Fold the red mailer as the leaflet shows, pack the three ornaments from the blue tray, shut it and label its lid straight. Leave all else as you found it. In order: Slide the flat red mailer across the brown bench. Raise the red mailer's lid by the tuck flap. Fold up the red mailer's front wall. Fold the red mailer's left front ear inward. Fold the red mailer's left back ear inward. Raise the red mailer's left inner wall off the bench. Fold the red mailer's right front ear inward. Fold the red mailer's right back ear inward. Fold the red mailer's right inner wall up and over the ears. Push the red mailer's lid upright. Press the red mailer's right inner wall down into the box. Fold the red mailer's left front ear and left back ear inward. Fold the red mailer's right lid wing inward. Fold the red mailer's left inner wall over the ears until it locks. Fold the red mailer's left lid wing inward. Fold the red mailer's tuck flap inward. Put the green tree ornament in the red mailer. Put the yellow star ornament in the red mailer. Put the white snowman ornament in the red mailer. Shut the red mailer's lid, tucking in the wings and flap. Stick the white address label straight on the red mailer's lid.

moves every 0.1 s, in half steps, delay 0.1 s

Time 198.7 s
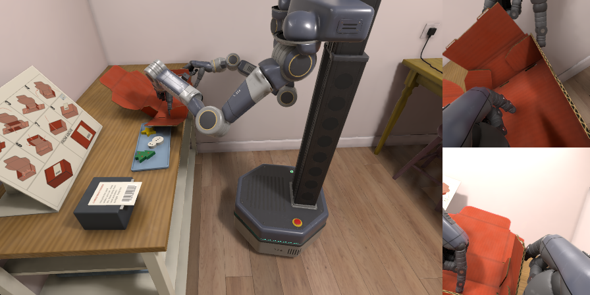C539 R456618522433569473426436520061t513494625i515597626m507544566r490541559l478541553e576634509 L440635490499600502512502401067t516512623i516404626m507456574r490460566l479461559e493606411

hold
Lt499501499
hold
Lt499501499i501502501
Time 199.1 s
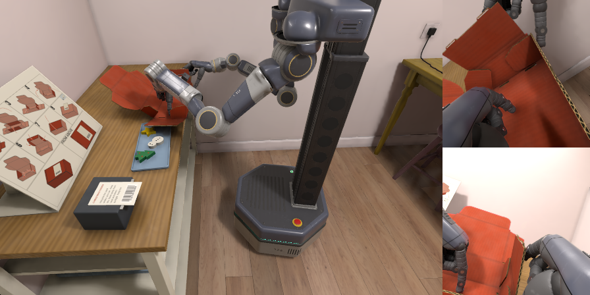C539 R456618522433569473426436520061t513494625i515597626m507544566r490541559l478541553e576634509 L440635490499600502512502401068t515513622i516404626m507456574r490460566l479461559e493606411

Lt499500500
Lt499498501
Lt500497501
Lt500497501i500502500
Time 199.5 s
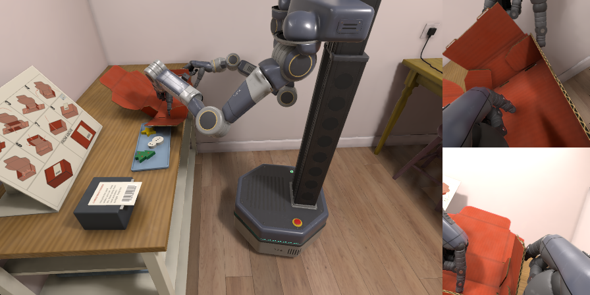C539 R456618522433569473426436520061t513495625i515597626m507544566r490541559l478541553e576634509 L440635490499600502512502401067t515512623i515403626m507456574r490460566l479461559e493607411

Lt501497500
Li501501500
Lt501496501
Lt501495501
Lt502496501i501502501
Li501503501
Lt501498500
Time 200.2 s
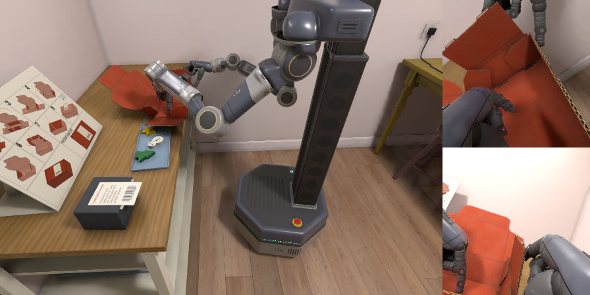C539 R456618522433569473426436520060t512495625i515596627m507544566r490541559l478541553e576634509 L440635490499600501512501401064t516509623i515402626m507456574r490460566l479461559e493606411

Lt501499500
Lt501499500
hold
Lt502499500i501502500
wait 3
Li501503501
hold
Li501504501
hold
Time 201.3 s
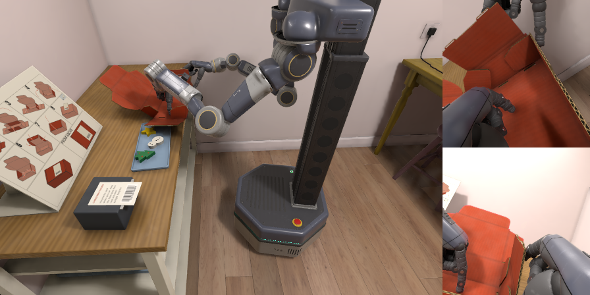C539 R456618522433569473426436520060t513495625i515596627m507544566r490541559l478541553e576634509 L440635490499600502512502401064t517509623i516404626m507456574r490460566l479461559e493606411

hold
Li502504501
hold
Li502505501
hold
hold
hold
Li501505501
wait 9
Li500505501
hold
hold
hold
hold
hold
Li501505501
hold
hold
hold
hold
Ri500499500
hold
hold
Rt502507501i500498501 Li502504501
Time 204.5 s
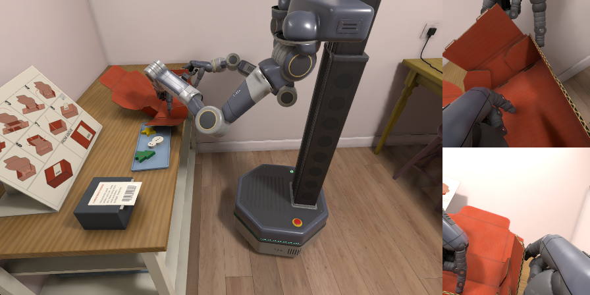C539 R456618522433569473426436521059t513496625i515596626m507544566r490541559l478541553e576634509 L440635490499600502512502401064t517509623i515404626m507456574r490460566l479461559e493606411

Ri500499501r500501499
Rt502505501i501500500
Rt502506501i500499500
Rt502505501i501500500
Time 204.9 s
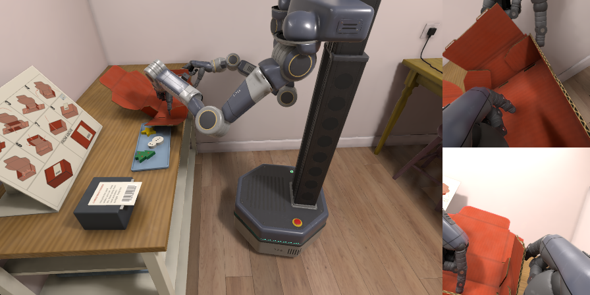C539 R456618522433569473426436521059t513496625i515596626m507544566r490542558l478541553e576634509 L440635490499600502512502401064t518508623i516404626m507456574r490460566l479461559e493606411

hold
Rt502504501i500502500m500500501r500499501l501500501
Rt502503500m499500502r500499502 Li501504501
Rt502502500i500503499m499500503r500499503l501499502
Rm500500503r500500503l500499502
Rt502502500m500500503r500500503l500499502
Ri501502500l500500502
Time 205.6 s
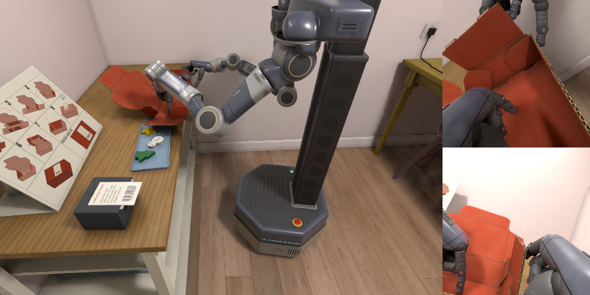C539 R456618522433569473426436521062t513495624i514599626m506544569r490541562l479540556e576634509 L440635490499600502512502401063t518508623i516404626m507456574r490460566l479461559e493606411

Rt502502501m500500502 Li501503501
Rr500499501
Rr500499501l500500501
Rm500500501 Li501502500
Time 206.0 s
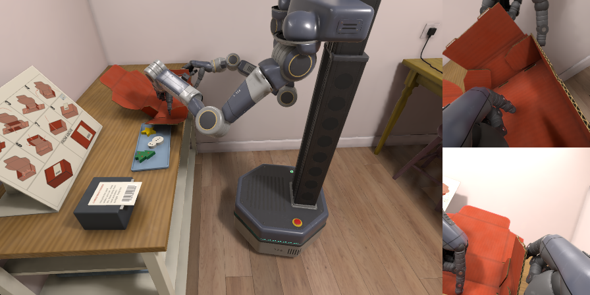C539 R456618522433569473426436521063t514494624i515600626m506544572r490540564l478540558e576634509 L440635490499600502512502401063t518508623i516404626m507456574r490460566l479461559e493606411

Rt501505501i500498501 Li501501500
Rt501506501i500497501m500500499r500501499l501500499
Rm500500497r500501498l501500498 Li501500500
Rt501505501
Ri500499500r500500498
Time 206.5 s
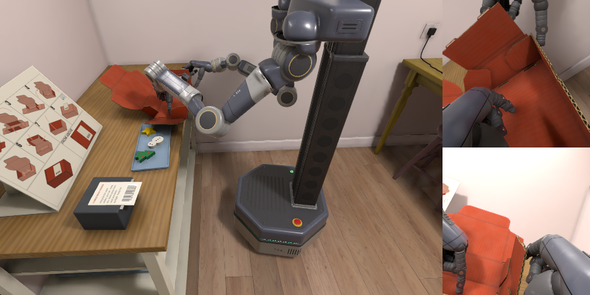C539 R456618522433569473426436521062t514495624i515599626m506544570r490541563l479540557e576634509 L440635490499600501512502401063t518508623i516403626m507456574r490460566l479461559e493606411

hold
Rt501504501 Li500501500
hold
hold
Rt502505501
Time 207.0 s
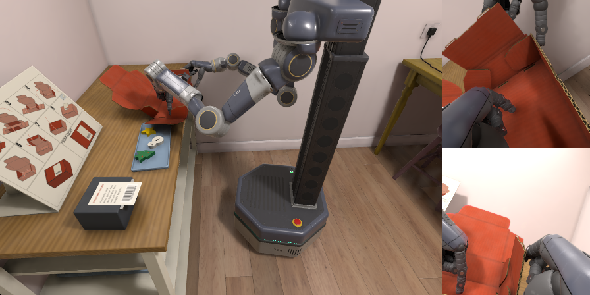C539 R456618522433569473426436521061t514495624i515597626m506544569r490541561l479540556e576634509 L440635490499600501512501401063t517508623i515403626m507456574r490460566l479461559e493606411

Ri501501500
Rm500500499l500500499 Li501502501
Rt501505501
Ri500501500
hold
hold
Li501501500
hold
Li501500500
hold
Rm500500501l500500501
hold
Li501501500
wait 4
Li501502501
hold
Li501503501
hold
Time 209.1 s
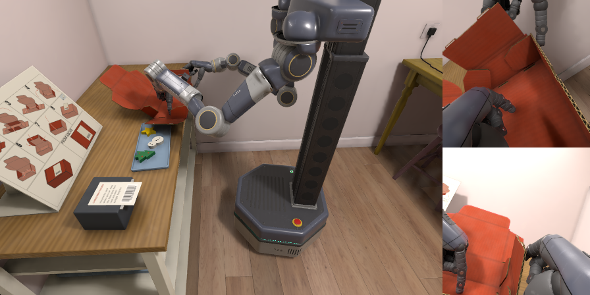C539 R456618522433569473426436521061t514495624i514597626m506544569r490541561l478540556e576634509 L440635490499600501512502401063t518508623i515403626m507456574r490460566l479461559e493606411

hold
Li501502500
hold
Li501501500
Li501502501
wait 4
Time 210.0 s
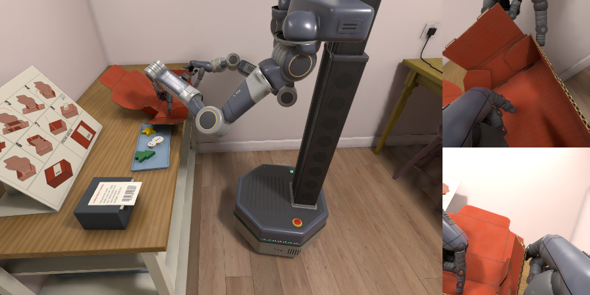C539 R456618522433569473426436521061t514495624i514597626m506544569r490541561l478540556e576634509 L440635490499600501512501401063t518508623i515403626m507456574r490460566l479461559e493606411

hold
Li501501500
hold
hold
Li501501500
hold
hold
hold
hold
Li501502501
Li501503501
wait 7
Li502503501
hold
hold
hold
hold
Li501502500
hold
hold
Rt502507501i501498500r500500501 L504510499
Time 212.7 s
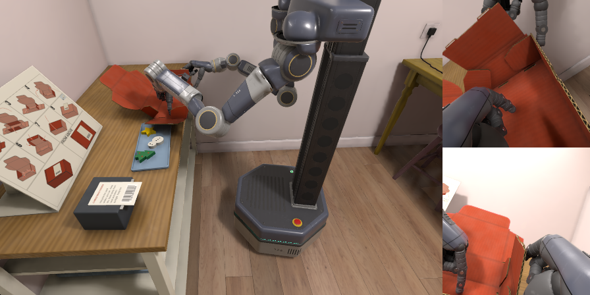C539 R456618522433569473426436521061t514495624i514597626m506544569r490541561l478540556e576634509 L440635490499600501512502401063t518508623i516403626m507456574r490460566l479461559e493606411

R501500499t502508501i501496501 L504516499i500502501
R503498494503496503500 L503520500
R505498487504494504500 L503524500i500503501
R505498485507492504500m500500501 L501526499
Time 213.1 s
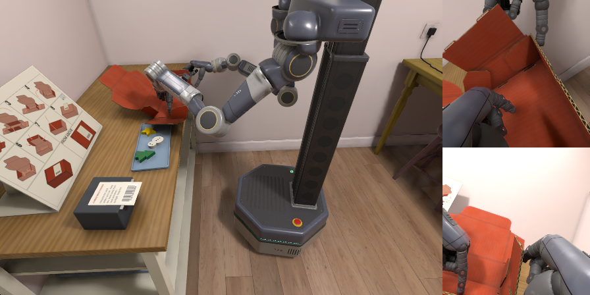C539 R457618521432568473427434518056t513498625i515593627m506544569r490541562l478540556e577633509 L440635490499600502512502401064t517509623i515404626m507456574r490460566l479461559e493607411

R505498482508490506500t502506501 Li501501500
R503498480508490503500
R503498477509490497500 Li501500500
R500500477509490495500
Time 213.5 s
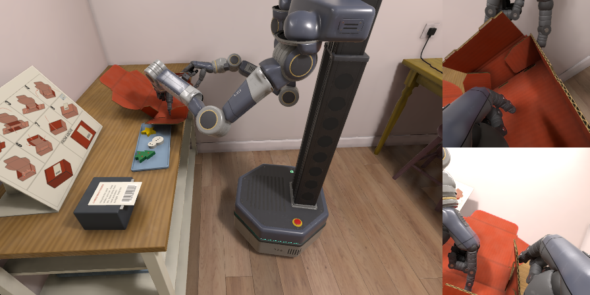C539 R458617518433569473427433509052t514501625i514593627m506544570r490541562l478540556e577634511 L440635490499600502512502401064t518509623i516404626m507456574r490460566l479461559e493606412

R499500479509490492500
R499500479509492486500
R496504479510496479500t500502500i501500500
R493508481510502473500t500503500i501498500 Li500499500
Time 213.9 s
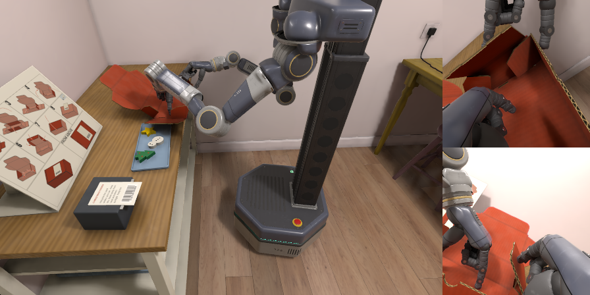C539 R458618513442577475420440501049t515504626i514592627m506544570r490541562l478540556e573636523 L440635490499600502512502401064t518509623i516404626m507456574r490460566l479461559e493606412

R492508486510506473500t500504500i501498500m500500499
R493504490506504480500t500505500i501497500r500500499
R494502494503502492500t500506500i501497500m500500499l500500499
Rt500506500i501497500m500500499 Li500498499
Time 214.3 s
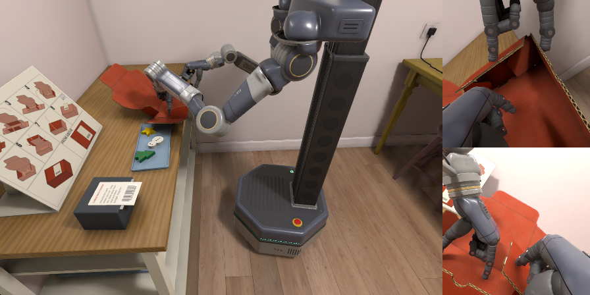C539 R457619512452586481413451501043t515507625i514586628m506544569r490541561l478540556e563634545 L440635490499600502512502401064t518508623i516404626m507456574r490460566l479461559e493606411

Rm500500499r500501499
R500500500500500500500l501501499 L500500500500500500500i500498499
Rm500500499
Rt501506500 Lt500501501i500498500
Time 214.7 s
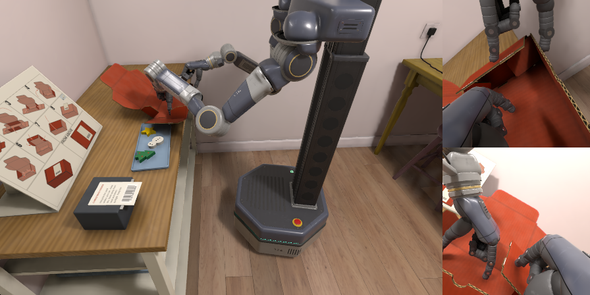C539 R457619512452585481413451501042t515507625i515585628m506544568r490542560l479540555e563635545 L440635490499600502512502401064t518508623i515402625m507456574r490460566l479461559e493606412

Lt498502501i500494499
Lt498502500i500493499
Ri501498499 Lt498502499
Ri500498499 Lt498502498
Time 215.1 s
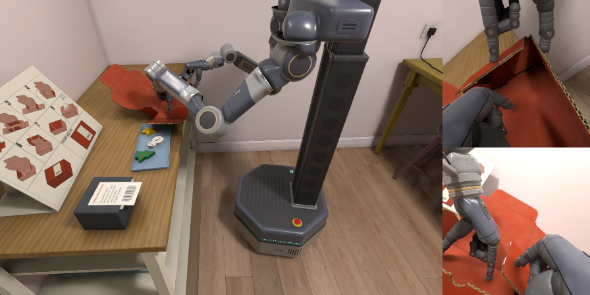C539 R457619512452585481413451501041t516508625i515585628m506544568r490542560l479541555e563634545 L440635490499600501512501401069t517510623i515395624m507456574r490460566l479461559e493607412

Ri500498499 Lt498502499
R500504497502500496500i500498499 L501508499t498501499
R496506493503500489500i500498499 L503522497
R496504493503502489500i501498499 L503526497t499498500
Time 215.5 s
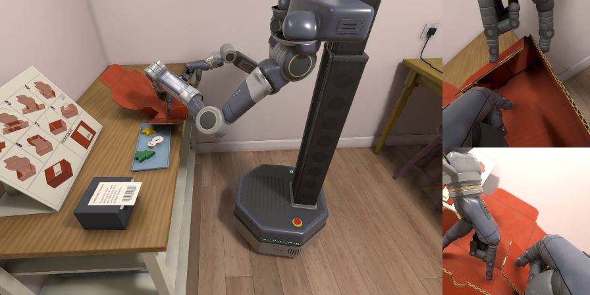C539 R457619511454587482411454501041t516509625i515585628m506544568r490542560l479541555e560633548 L440635490499600502512502401071t515512622i515396624m507456574r490460566l479461559e493607412

R497504494t500505500i501498499 L502526496t499496501i500498499
Ri501498499 Lt500495501i500497499
Ri500498499
Ri501498499 Li500497499
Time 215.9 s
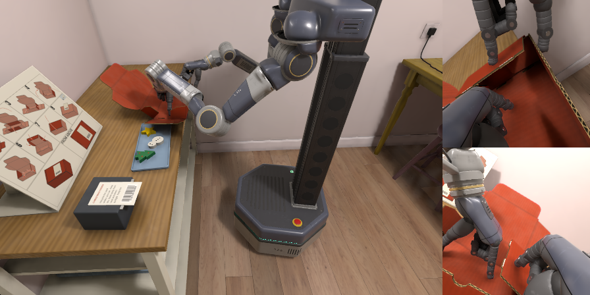C539 R457619511456588483410455501040t515509625i515584628m506544568r490542560l479541555e558633549 L440636490499600500512500401071t515512622i515395624m507456574r490460566l479461559e493606412

Ri501498499
Ri501498499
Ri501498499
Ri501498499
Ri501498499
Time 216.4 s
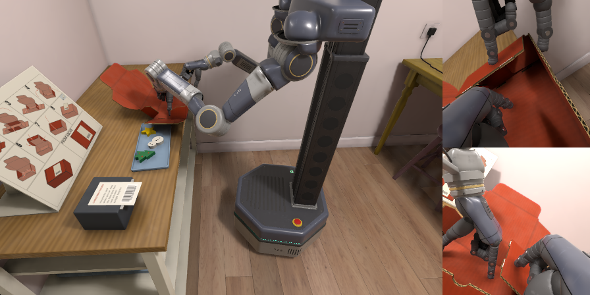C539 R457619511456588483410456501040t515509625i515584628m506544568r490542560l479541555e558633550 L440636490499600500512500401071t515511622i515394624m507456574r490460566l479461559e492606412

Ri500498499
Ri500498499 Li501498500
Ri500498499
Ri501498499
Ri501499499
Ri501499499
Ri501498499
Ri500498499 Li500498499
Ri500498499
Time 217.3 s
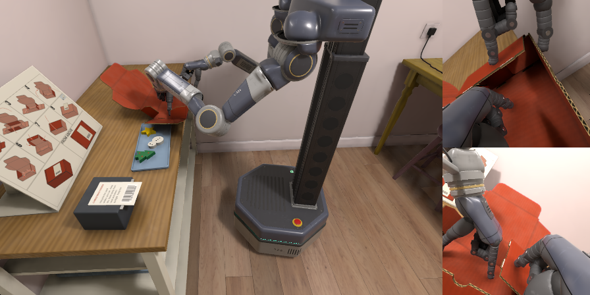C539 R457619511456588483410456501040t515509625i515584628m506544568r490542560l479541555e558633550 L440636490499600500512500401071t515511622i515395624m507456574r490460566l479461559e492606412

Ri500499499
Ri501499499
Ri501499499
Ri501498499
Ri500498499
Ri500499499 Li500497499
Ri501499499
Ri501499499
Ri501499499
Ri500498499
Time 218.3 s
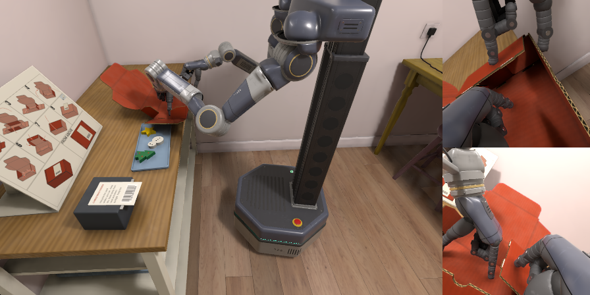C539 R457619511456588483410456501040t515509625i515584628m506544568r490542560l479541555e558633550 L440636490499600500512500401071t515511622i515394624m507456574r490460566l479461559e492606412

Ri500498499
Ri500499499
Ri501499499
Ri501499499
Ri501499499
Ri500499499
Ri500499499
Ri500499499 L502516496
Ri501499499 L503502492
Ri501499499 L502488482i500499500
R500502497t501506500i501499499 L503478469
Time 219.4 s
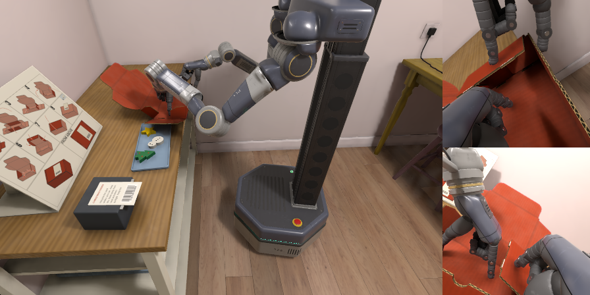C539 R456619511456588483410456501040t515508625i515584629m506544568r490542560l479541555e557633550 L440635488499600500512500401069t515508623i515393623m507456574r490460566l479461559e493607411

Ri500499499 L506462466t500503501i500502501
Ri500499499 L505446473t500504501
Ri500499499 L502430482500498500500
Ri500499499 L500418489499494499500e475460491
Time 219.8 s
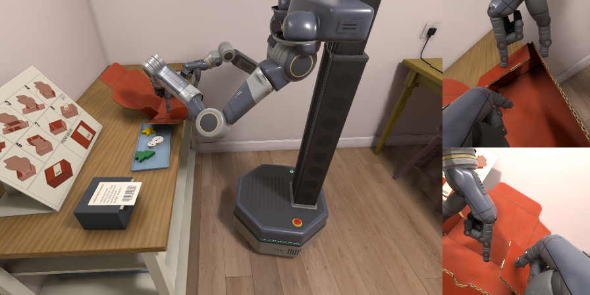C539 R456619511456588483410456501040t515509625i515583629m506544568r490542560l479541555e557633550 L441623482499600502512502401071t515512623i515395624m507456574r490460566l479461559e492604407

Ri500499499 L497414489499484499500
Ri501499499 L495416480500474500500t500501500
Ri501499499 L492418477500466500500
Ri501499499 L488422479499464499500
